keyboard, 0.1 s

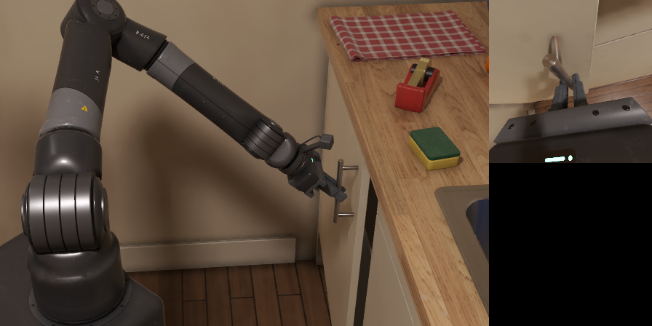R 199 1036 1313, 74 67 4, 6 0 -100, 12. Camera 1260, 0 59 81, 100 1 0

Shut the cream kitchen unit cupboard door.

> d7 q1 x4
